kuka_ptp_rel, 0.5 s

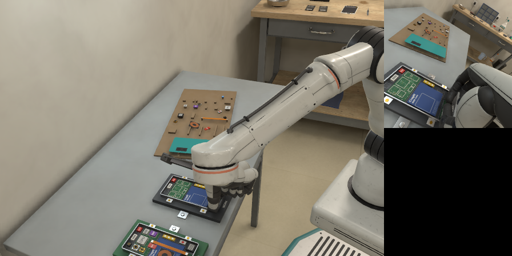R joints -70 23 89 -64 117 111, 340 427 17, 11 4 -99, 27 -96 -1, 0, tips 25 54 154, 26 79 156, 9 63 97, -14 58 86, -30 57 78. Torso joints 345. Base. Camera -74 927 706, 58 -58 -57, -74 -67 -5

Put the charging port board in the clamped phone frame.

PTP_REL {A1 0.02, A2 -0.30, A3 -0.46, A4 -0.60, A5 1.02, A6 -0.90}
SET_thumb({thumb_x -0.3, thumb_y -4.0, thumb_z 1.2})
SET_index({index_x -0.3, index_y 3.5, index_z 1.1})
